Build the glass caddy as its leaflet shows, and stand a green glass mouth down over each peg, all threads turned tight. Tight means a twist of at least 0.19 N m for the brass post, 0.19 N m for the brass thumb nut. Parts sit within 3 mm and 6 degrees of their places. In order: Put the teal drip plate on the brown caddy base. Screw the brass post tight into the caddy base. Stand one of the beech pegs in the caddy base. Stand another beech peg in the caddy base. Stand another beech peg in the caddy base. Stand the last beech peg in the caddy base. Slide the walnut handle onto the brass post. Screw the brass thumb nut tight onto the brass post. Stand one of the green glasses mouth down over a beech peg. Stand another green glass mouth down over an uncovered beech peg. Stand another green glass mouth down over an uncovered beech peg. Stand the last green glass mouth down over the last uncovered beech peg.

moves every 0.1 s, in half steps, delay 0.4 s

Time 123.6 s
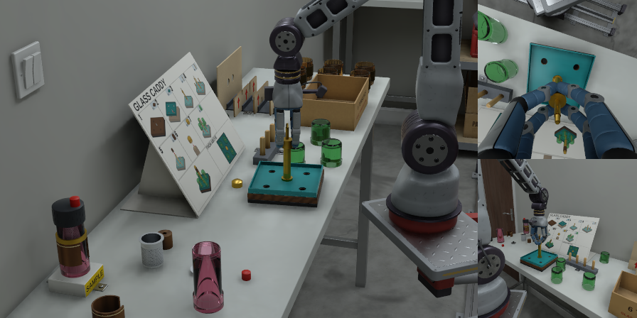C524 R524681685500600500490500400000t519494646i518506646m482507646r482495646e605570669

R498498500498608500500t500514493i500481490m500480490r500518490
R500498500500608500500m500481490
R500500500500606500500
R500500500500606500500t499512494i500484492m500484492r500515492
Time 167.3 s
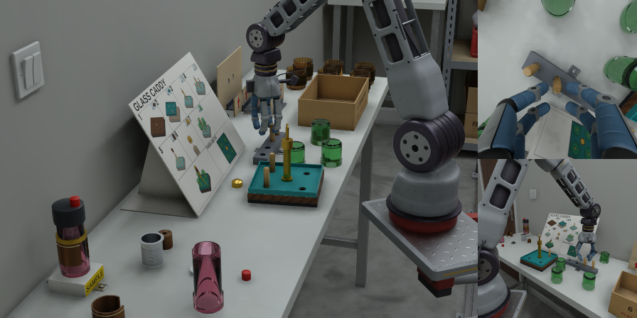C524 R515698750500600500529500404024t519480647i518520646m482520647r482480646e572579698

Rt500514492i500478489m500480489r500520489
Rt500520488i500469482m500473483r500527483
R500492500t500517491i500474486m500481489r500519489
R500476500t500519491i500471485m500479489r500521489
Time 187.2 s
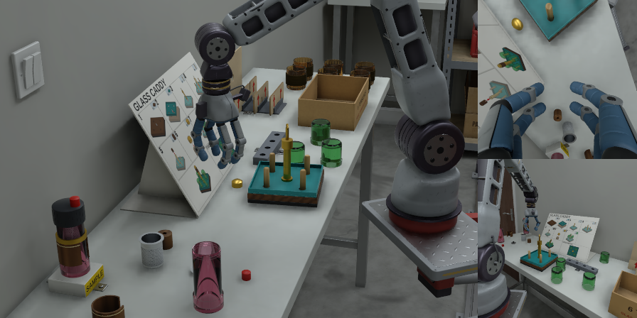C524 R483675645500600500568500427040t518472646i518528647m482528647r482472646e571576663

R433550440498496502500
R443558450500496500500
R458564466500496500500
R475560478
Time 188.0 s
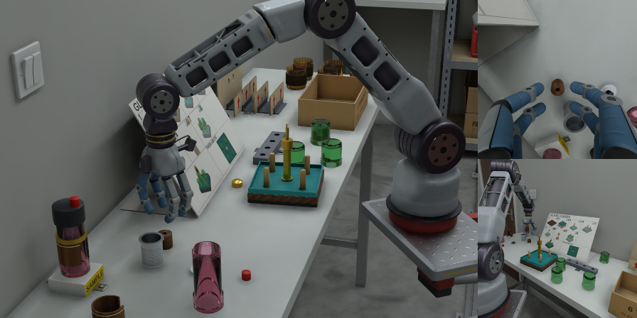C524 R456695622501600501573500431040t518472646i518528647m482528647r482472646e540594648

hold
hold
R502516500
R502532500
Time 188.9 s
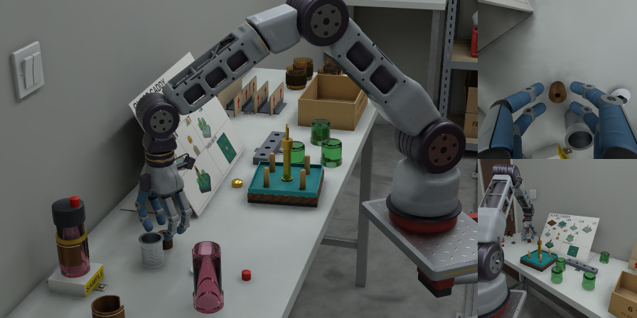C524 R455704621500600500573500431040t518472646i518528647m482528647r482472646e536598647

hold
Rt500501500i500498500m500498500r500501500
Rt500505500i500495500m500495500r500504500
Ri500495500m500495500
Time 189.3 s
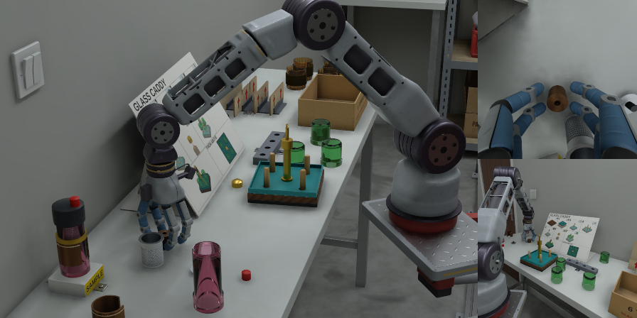C524 R455709621500600500573500431040t518472646i518528647m482528647r482472646e534600646

Rt500505500i500495500m500495500r500504500
Rt500505500i500495500m500495500r500504500
Rt500504500i500495500m500495500r500504500
Rt500504500i500495500m500495500r500504500
Rt500504500i500495500m500495500r500504500
Rt500504500i500495500m500495500r500504500
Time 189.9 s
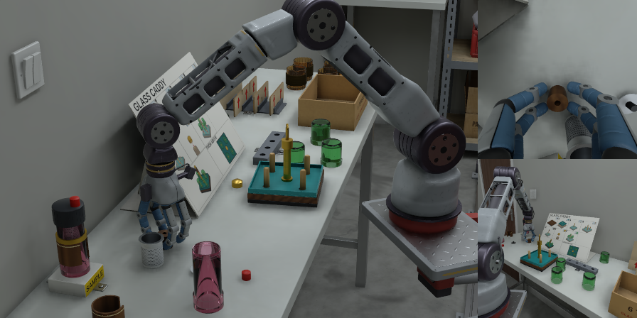C524 R455709621500600500573500431028t518478646i518522647m482523647r482477646e534600646

Rt500504500i500495500m500495500r500504500
Rt500504500i500495500m500494500r500504500
Rt500504500i500495500m500494500r500504500
Rt500505500i500495500m500500499r500504500
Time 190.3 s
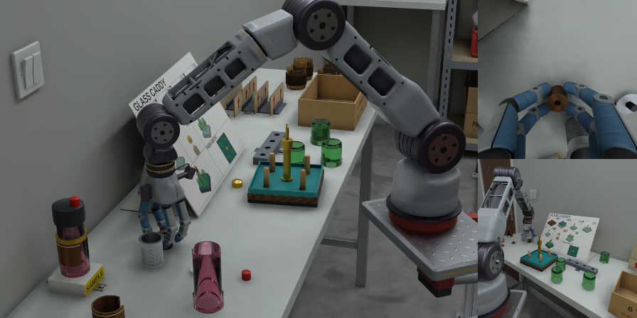C524 R455709621500600500573500431017t518483646i518517647m482517647r482481646e534600646

Rt500505500i500494500r500499500
Rt500506499i500500499r500499500
Rt500506499i500500499
Rt500506499
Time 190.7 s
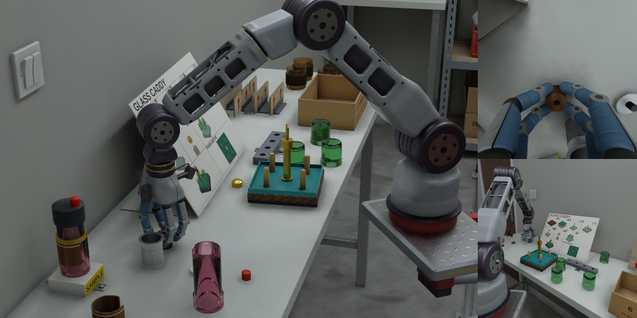C524 R455709621500600500573500431008t518487647i518511647m482513648r482485646e534600646

Rt500503498i500492497m500494498r500505498
Rt500506496i500486495m500489496r500510496
Rt500508496i500483494m500486495r500514495
R500498500t500506497i500488495m500489496r500511496
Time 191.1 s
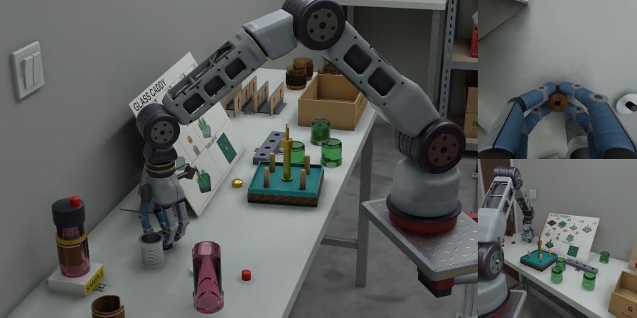C524 R455709621500600500573500431004t518492647i518511647m482515647r482484647e534600646

R507486507t499504498i500492497m500492497r500509497
R517472515
R537458533
R555452552
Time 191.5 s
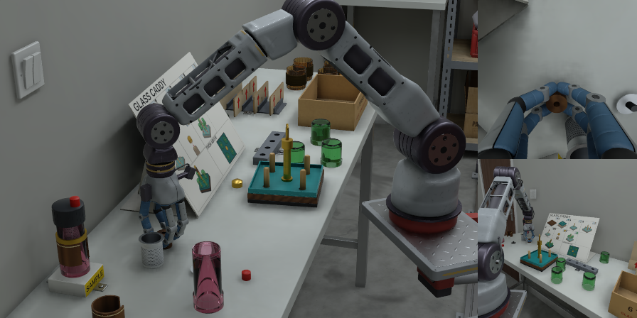C524 R455709621500600500573500431000t519493646i518506646m482513646r482486646e534600646

R566448562
R570450563
R572450565t500506497i500490495m500490496r500511496
R571452567t500505498i500492497m500492497r500509497
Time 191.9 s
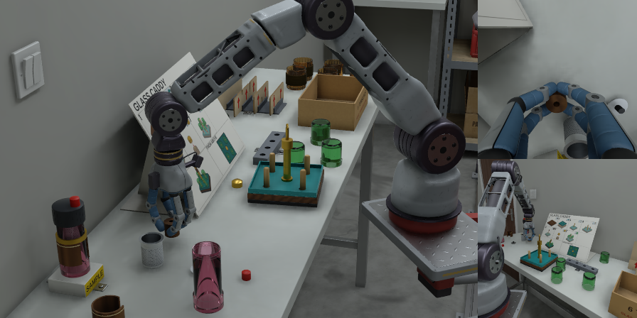C524 R461702626500600500573500431000t519493646i518506646m482513646r482486646e539595649

R570452565t500506498i500491496m500490496r500510496
R570452565i500490496m500489496r500511496
R570452565i500491496m500490497r500510497
R570452565t499506497i500490495m500489496r500511496
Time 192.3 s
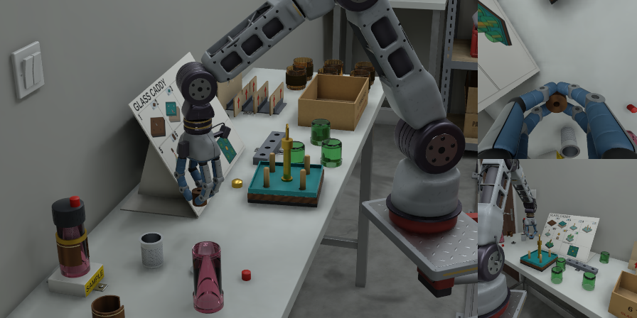C524 R476691640499600500573500431000t519493646i518506646m482513646r482486646e555583657

R570452565t499507496i500488494m500488495r500513495
R570452565
R570454565
R570454563i500489495
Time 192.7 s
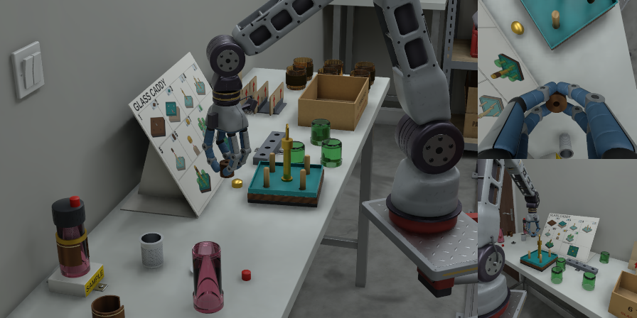C524 R491681654499600500573500431000t519493646i518506646m482512646r482485646e573575664

R570454563
R570454563
R563462559
R553474549
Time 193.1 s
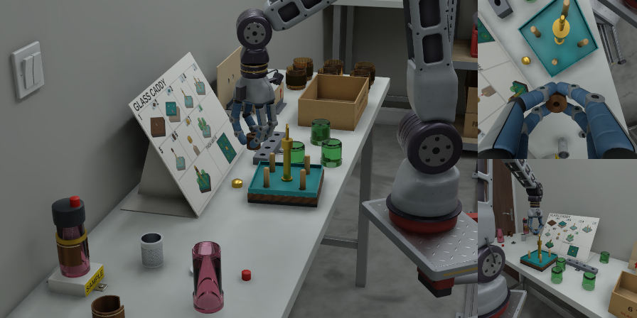C524 R506671668500600500573500431000t519493645i518505646m482512646r482486646e592571668

R533496532
R518514517t500506498i500491496m500490496r500511496
R505516507t500504498i500493497m500492497r500509497
hold
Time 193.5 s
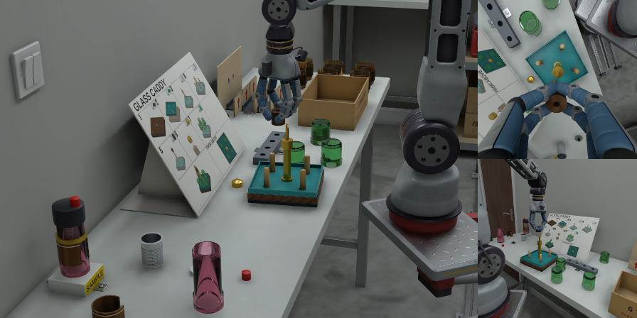C524 R521662681499600500573500431000t519493645i518505646m482512646r482486646e609570668

hold
hold
R502502500
R504506501
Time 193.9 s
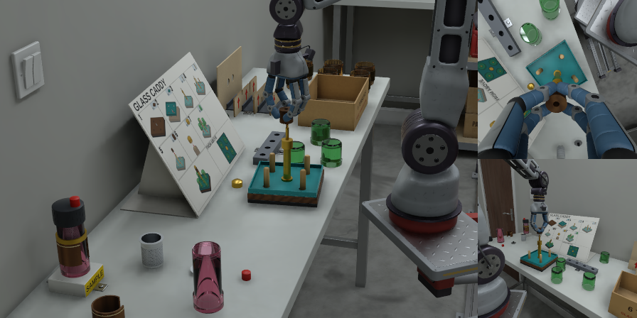C524 R524664685500600500573500431000t519493646i518506646m482512646r482485646e613570667

R504508501
R502510500
R500510500
R500512500
R500512500
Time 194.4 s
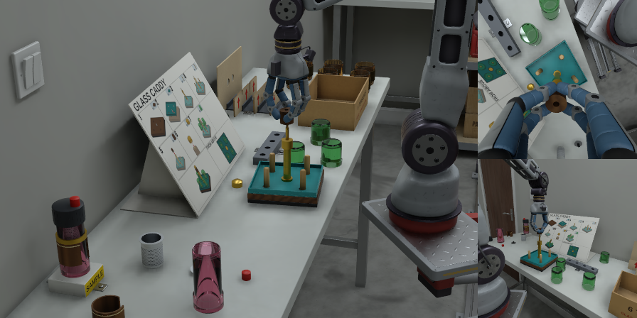C524 R525664685500600500573500431000t519493646i518506646m482512646r482485646e613570667

R500510500
R500510500
R500510500
R500510500
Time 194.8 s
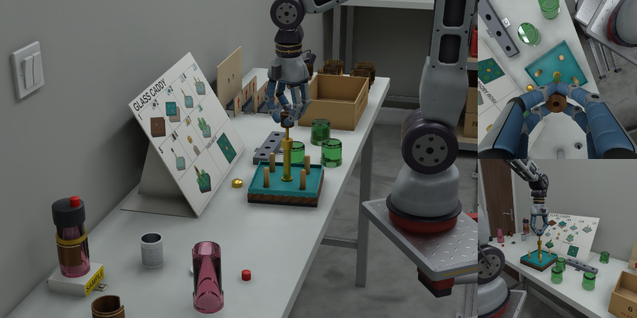C524 R525666685500600500573500431000t519493646i518506646m482512646r482485646e612570667

R500510500
R500512500
R500512500
R500510500
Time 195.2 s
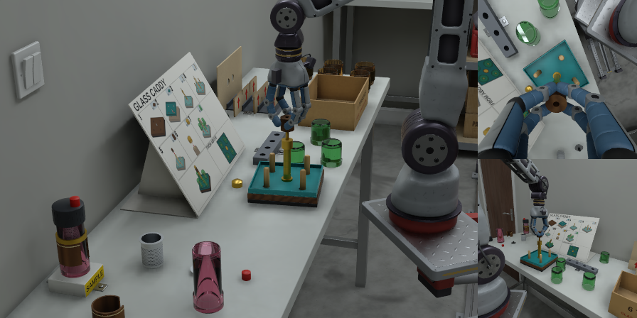C524 R525669685500600500573500431000t519493646i518506646m482512646r482485646e611570667

R500510500
R500512500
R500512500
R500510500
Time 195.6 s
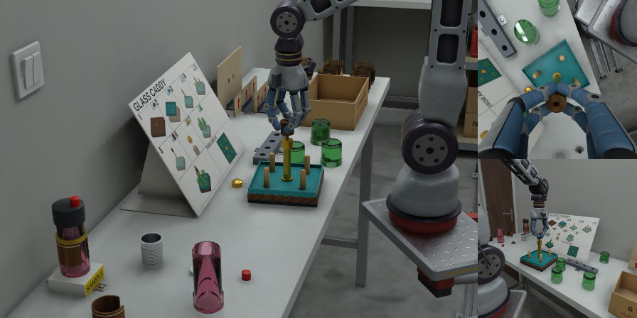C524 R525671685500600500573500431000t519493646i518506646m482512646r482485646e610570668

R500510500
R500508500
hold
R500500500
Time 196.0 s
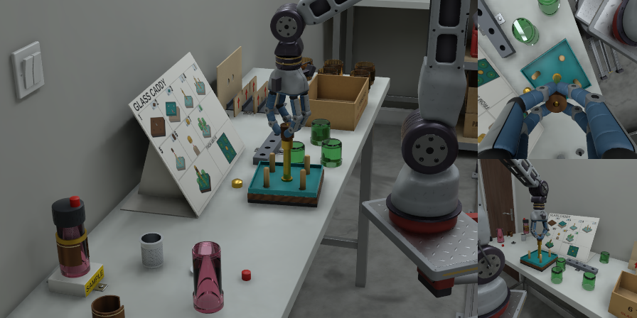C524 R525674685500600500573500431000t519493646i518506646m482512646r482485646e609570668

Rt499506498i500491496m500491496r500510496
hold
hold
hold
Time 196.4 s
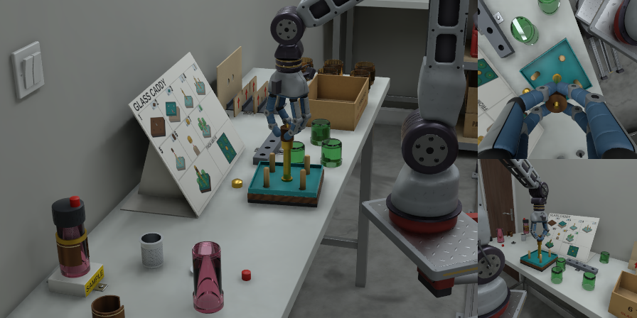C524 R525675685500600500573500431000t519493645i518506646m482512646r482485646e608570668

hold
Ri500492496
Rt500500499i500498498m500496498r500505498
Rt500490500i500510500m500506500r500496500
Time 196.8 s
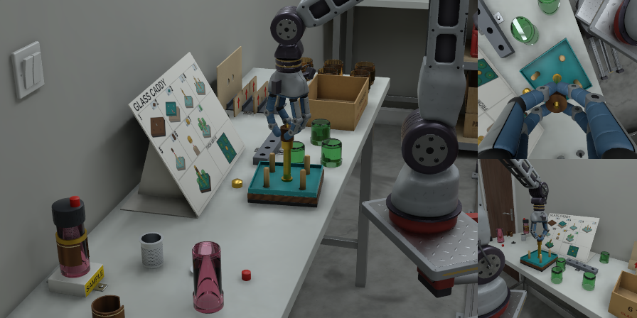C524 R525675685500600500573500431000t519493646i518506646m482512646r482486646e608570668

Rt499483501i500518501m500512501r500490501
Rt499483501i500519501m500512501r500490500
Ri500514501
Rt500497500i500505500r500497500
Rm500501500
R500496500
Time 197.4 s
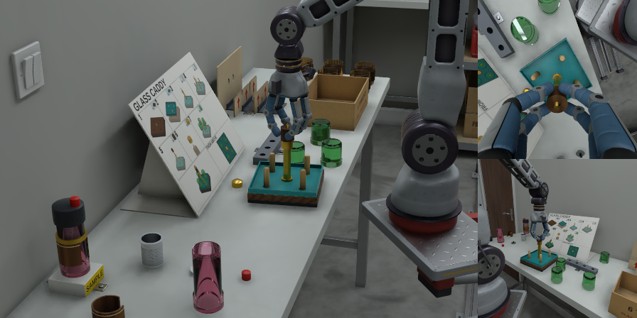C524 R525675685500600500573500431013t519484646i518513646m482517646r482482646e608570668

R500480500
R500462500500502500500
R494446501500512500500
R484442503500524500500
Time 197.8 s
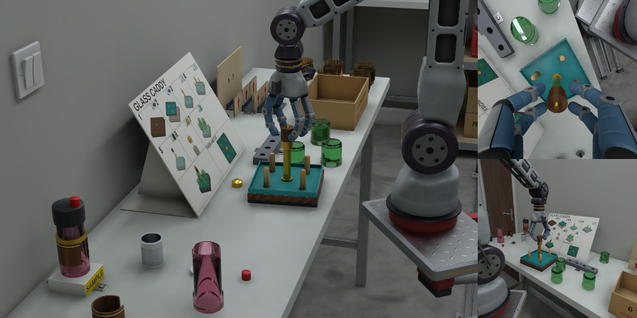C524 R525675685500600500573500431035t518475647i518526646m482525647r482475646e608570668

R465458509500538500500
R446480515500548500500
R428508519500562500500
R422528520500574500500
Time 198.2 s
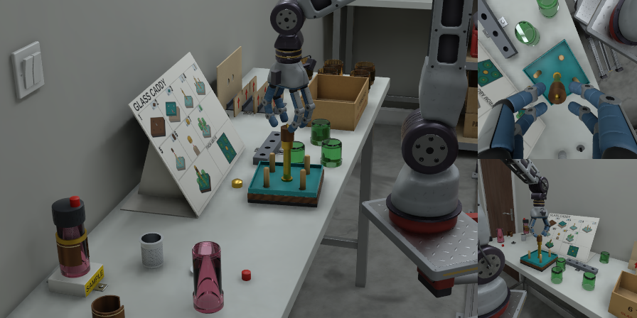C524 R525668685500600500570500429035t518475647i518526646m482525647r482475647e611570667

R423548522500580500500
R429558520500578502500
R442568516500570502500
R455574511500558502500
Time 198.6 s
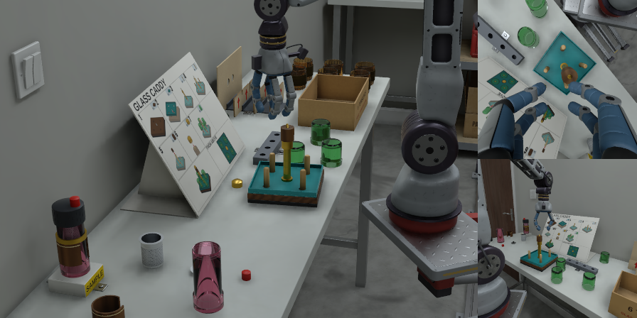C524 R514663688500600500541500409035t518475647i518526646m482525647r482475647e602570669

R471584508500538500500
R483590506500518500500
R492588502
R498580500
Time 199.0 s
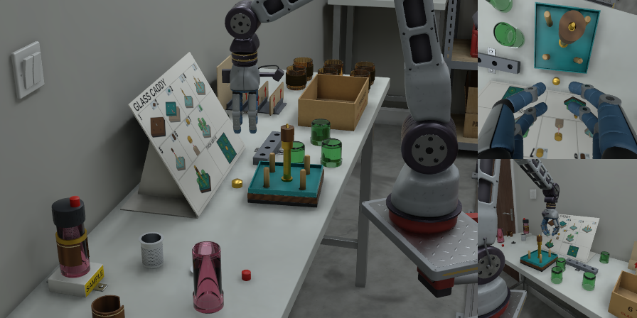C524 R499675692500600500486500401035t518475647i518526646m482525647r482475647e583572673

R502566500
R502548500
R500526500
hold
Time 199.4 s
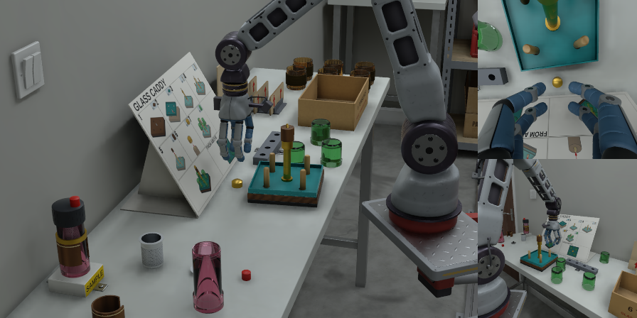C524 R495693693501600500469500405035t518475647i518526646m482525647r482475647e570576676

hold
hold
hold
hold
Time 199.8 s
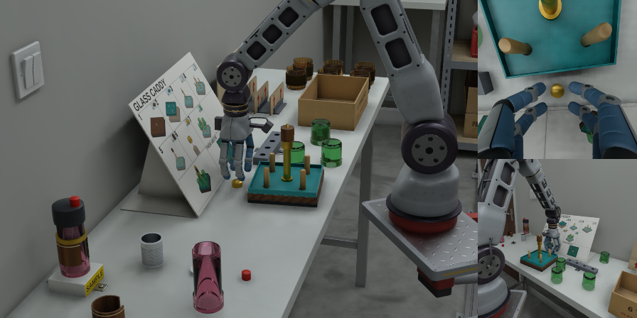C524 R495704693500600500469500405035t518475647i518526646m482525647r482475647e564578677

R500504500
R500510500
R500512500
R500512500
R500512500
R500512500
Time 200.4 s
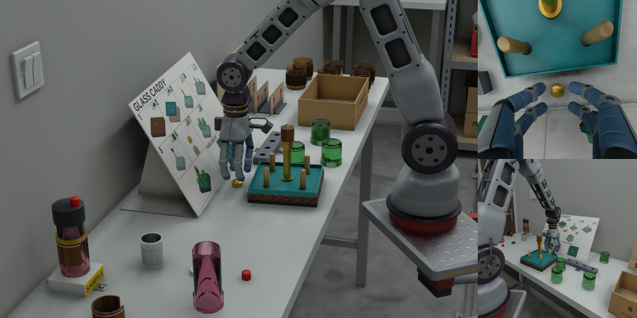C524 R495704693500600500469500405035t518475647i518526646m482525647r482475647e564579677

R500512500
R500512500
R500512500
R500510500
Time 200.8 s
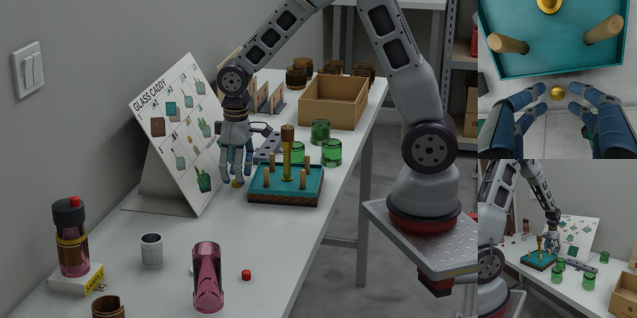C524 R495707693500600500469500405035t518475647i518526646m482525647r482475647e562579678

R500510500
R500510500
hold
R500500500
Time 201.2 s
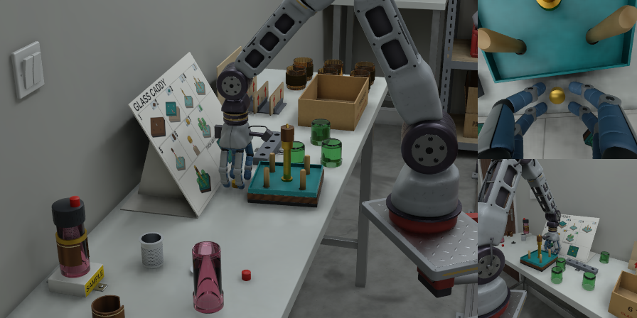C524 R495710693500600500469500405035t518475647i518526646m482525647r482475647e560580678

hold
hold
hold
hold
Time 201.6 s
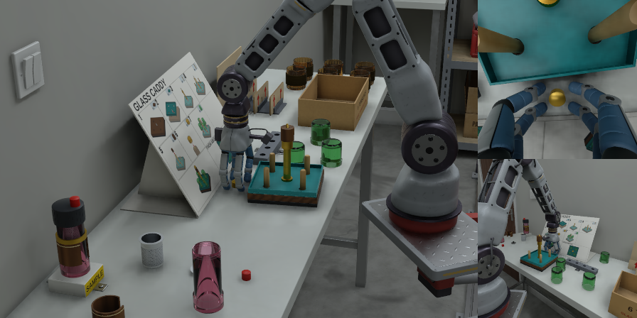C524 R495711693500600500469500405034t518475647i518525646m482525647r482475647e560580678

hold
Rt500502500i500499500m500498500r500502500
Rt500505500i500496500m500495500r500505500
Rt500505500
Rt500505500i500496500m500495500r500505500
Rt500505500i500496500m500495500r500505500
Rt500505500i500496500m500495500r500505500
Rt500505500i500496500m500495500r500505500
Rt500505500i500496500m500495500r500505500
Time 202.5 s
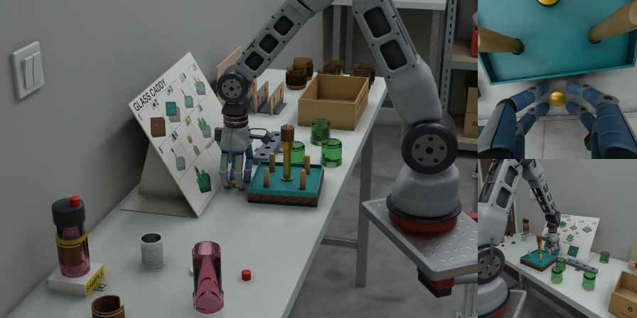C524 R495711693500600500469500405026t518480647i518522646m482521647r482479647e560580678

Rt500505500i500496500m500495500r500505500
Rt500505500i500496500m500495500r500505500
Rt500505500i500496500m500495500r500505500
Rt500505500i500496500m500495500r500505500
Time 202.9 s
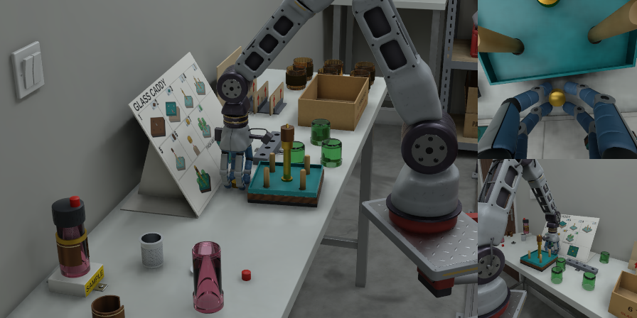C524 R495711693500600500469500405016t518486647i518518646m482516647r482485647e560580678

Rt500505500i500496500m500495500r500505500
Rt500499500i500496500m500494500r500505500
Ri500495500m500499499r500500499
Ri500495500r500500499
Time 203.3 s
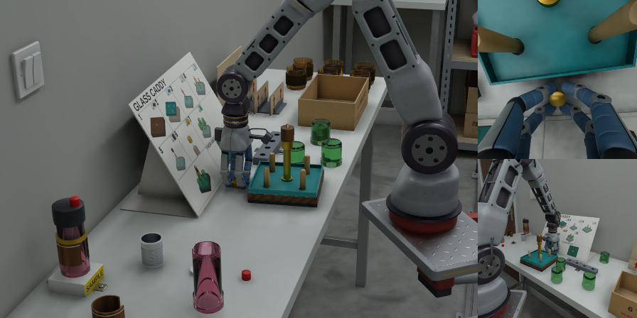C524 R495711693500600500469500405005t518492647i518513646m482510647r482490647e560580678

Rt500504499i500498499m500495498r500506498
Rt500509497i500494497m500488496r500513496
Rt500512495i500489494m500484493r500517493
Rt500508496i500490495m500487494r500513494
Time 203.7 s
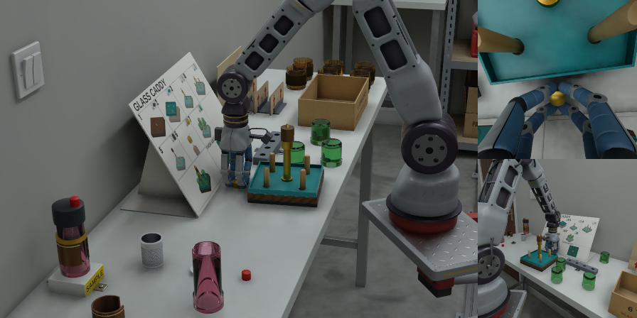C524 R495711693500600500469500405001t518492647i518509647m482508647r482492647e560580678

R500496500t500507497i500490495m500487494
R500480500500494500500
R500456500500484500500
R500428500500466500500
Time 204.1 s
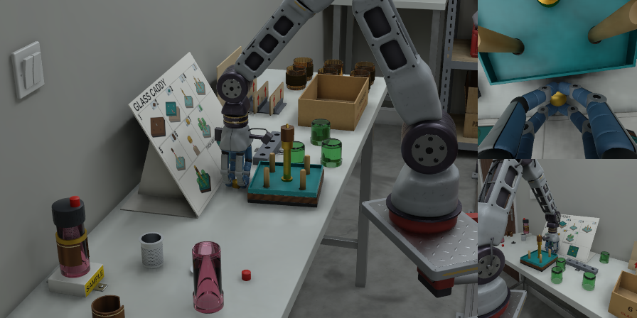C524 R495711693500600500469500405000t519496646i518508646m482506647r482495647e560580678

R500410500500448500500i500489496m500486494r500513494
R504402499500438500500t499508496i500488495m500485493r500515493
R508404498500432500500t499510495i500486493m500483492r500517492
R519410494500430500500i500485493m500482491r500517491
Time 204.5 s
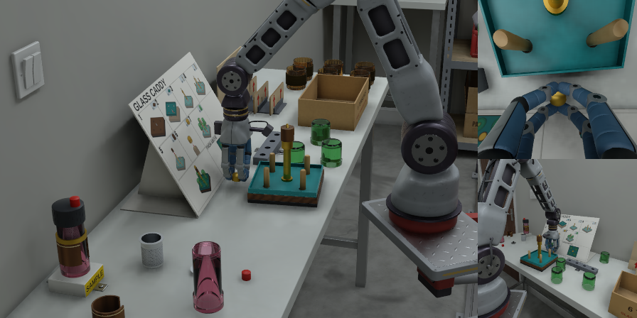C524 R495705693500600500477500403000t519496646i518508646m482506647r482495647e563579678

R531420492500430500500
R548428486500430500500
R562438483500428498500
R575446479500428498500
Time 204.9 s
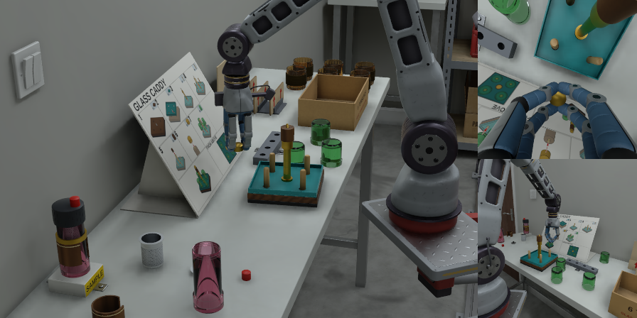C524 R496684693499600500524500403000t519496646i518507646m482506647r482495647e575574675

R581456478500432500500
R579466478500444500500
R568478482500456498500
R545498489500474498500
